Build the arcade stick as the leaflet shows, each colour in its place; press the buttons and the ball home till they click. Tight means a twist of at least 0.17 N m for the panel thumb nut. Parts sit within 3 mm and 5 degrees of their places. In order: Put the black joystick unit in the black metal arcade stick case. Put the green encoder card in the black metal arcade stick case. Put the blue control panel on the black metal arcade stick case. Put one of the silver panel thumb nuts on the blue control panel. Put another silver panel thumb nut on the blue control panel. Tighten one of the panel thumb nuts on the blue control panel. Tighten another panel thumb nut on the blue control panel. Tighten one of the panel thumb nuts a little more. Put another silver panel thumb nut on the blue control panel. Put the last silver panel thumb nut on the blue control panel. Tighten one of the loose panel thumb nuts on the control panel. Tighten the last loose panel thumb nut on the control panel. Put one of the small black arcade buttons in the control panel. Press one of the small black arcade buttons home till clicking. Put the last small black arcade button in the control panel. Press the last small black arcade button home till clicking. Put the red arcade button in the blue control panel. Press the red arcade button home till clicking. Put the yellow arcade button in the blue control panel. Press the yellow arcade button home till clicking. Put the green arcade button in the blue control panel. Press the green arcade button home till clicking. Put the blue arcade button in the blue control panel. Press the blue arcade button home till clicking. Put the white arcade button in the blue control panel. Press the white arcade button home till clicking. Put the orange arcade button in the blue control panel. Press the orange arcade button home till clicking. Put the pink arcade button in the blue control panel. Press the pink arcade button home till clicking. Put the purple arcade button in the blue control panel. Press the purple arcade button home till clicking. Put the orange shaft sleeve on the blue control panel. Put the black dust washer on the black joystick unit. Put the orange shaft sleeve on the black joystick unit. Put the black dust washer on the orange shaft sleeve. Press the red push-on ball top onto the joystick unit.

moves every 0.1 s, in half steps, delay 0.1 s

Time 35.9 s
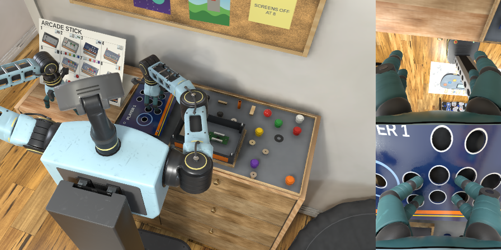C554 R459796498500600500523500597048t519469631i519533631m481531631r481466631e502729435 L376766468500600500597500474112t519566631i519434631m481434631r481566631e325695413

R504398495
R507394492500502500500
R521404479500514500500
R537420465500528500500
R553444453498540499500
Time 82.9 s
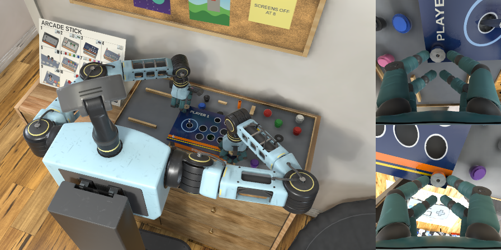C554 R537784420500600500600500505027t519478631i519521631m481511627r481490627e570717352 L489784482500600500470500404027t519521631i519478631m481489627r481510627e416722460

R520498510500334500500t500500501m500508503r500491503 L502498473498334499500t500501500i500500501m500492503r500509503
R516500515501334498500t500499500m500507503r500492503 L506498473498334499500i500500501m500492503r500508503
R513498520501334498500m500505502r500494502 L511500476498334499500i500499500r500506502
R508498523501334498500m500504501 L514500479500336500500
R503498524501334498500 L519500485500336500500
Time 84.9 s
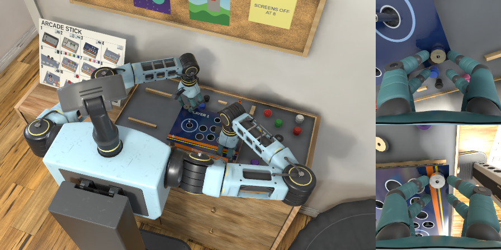C554 R533784426500600500471500404027t519478631i519522631m481522631r481478631e571724360 L497784484500600500420500560028t519522631i519478631m481478631r481522631e426723455

R498498479500384500500 L477498506501382498500
R498498487500430500500i500495500m500495500 Lt500496500i500505500m500504500
Rt500499500i500495500m500495500r500505500 Lt500496500i500501500m500504500r500495500
Rt500505498i500493498m500494498r500506498 Lt499500500i500502499m500501500r500499500
Rt500510496i500486494m500488495r500512495 L497498497500496500500t500496499i500510497m500507498r500493498
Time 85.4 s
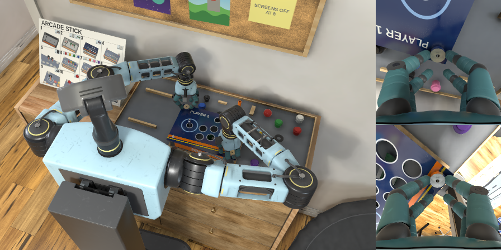C554 R533784423500600500532500405021t519480631i519517632m481516631r481484631e570721357 L494784485500600500400500503021t519518631i519480632m481483631r481516631e422722457

Rt500515494i500481491m500483492r500516492 Lt500491497i500518494m500513495r500487495
Rt500514495m500487494r500513494 Lt500488495i500521491m500517492r500483492
R496498499500508500500i500481492 L497498497500508500500i500520492m500513494
R496498505500550500500 L504498495500548500500t500487495i500521491m500509496r500491496
R496498513500596500500 L510498493500596500500
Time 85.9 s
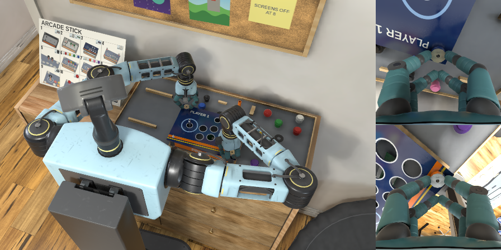C554 R533784424500600500531500405018t519482630i519516631m481506627r481494627e570721357 L494784485500600500400500504018t519516630i519482631m481494627r481505627e422723457

R498498520500636500500e503514524 L516498488500636500500
R504498522500654500500e501512523 L517498484500656500500
R508498521500662500500e503506520 L514498479500662500500
R513498519500664500500 L511498476500666500500
R518498516500666500500 L506498473502666501500
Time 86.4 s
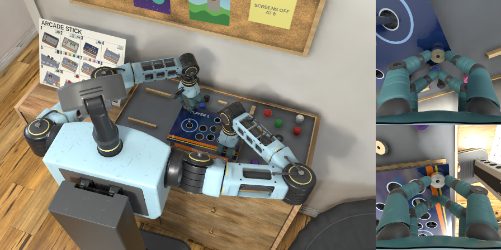C554 R533784428499600500446500416017t518482630i519516631m481506627r481494627e571723361 L497784484500600500439500579018t519516630i519482631m481494627r481505627e426723455

R522498511500666500500 L502498471502666501500
R524498505500666500500 L494498469502666501500
R525498499500666500500 L490498472500666500500
R525498493500666500500 L483498472500666500500
R522498488500666500500 L478498477500666500500
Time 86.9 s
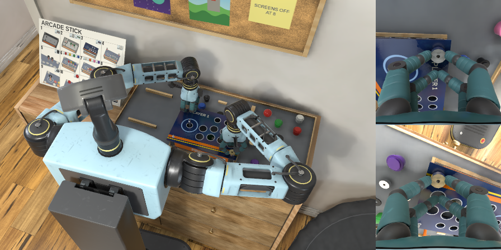C554 R537784430499600501400499509017t518483630i519517631m481506627r481494627e571723361 L498784479500600500542500591018t519517630i519483631m481494627r481505627e425723455

R520498483498666499500 L475498480500666500500
R517498478498664499500 L471498485500666500500
R512498474500664500500 L469498491500666500500
R507498471500664500500 L468496497500666500500
R501498469500666500500 L470496504500666500500
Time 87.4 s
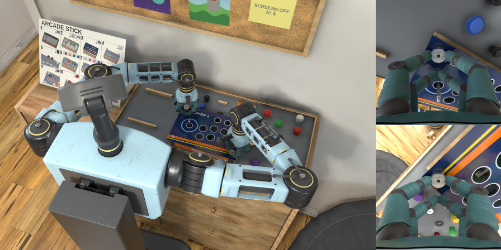C554 R541784427500600501462499593017t519483630i519517631m481506627r481494627e570721357 L494784476500600500600500504017t519517630i519483631m481494627r481505627e419722458

R494498469499666502500 L471498508502666501500
R490498472499666502500 L475498514502664501500
R485498475499664502500t500511497i500479491 L478498517500664500500
R480496477499664502500 L484496520500664500500
R476496483499664502500 L489496524500666500500
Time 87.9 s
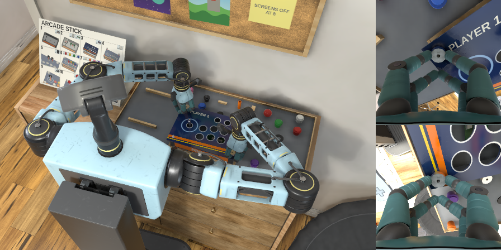C554 R541784422500600501565500576018t519483630i519517631m481506627r481494627e570717352 L490784478500600500549500413018t519517630i519483631m481494627r481505627e415722460

R472498488499666502500 L495496524501666498500
R471498492500666500500 L500498523501666498500
R471498498500666500500 L506498521501666498500
R472498502500658500500 L509496519502658501500
R480498505499618502500 L507496512502618501500
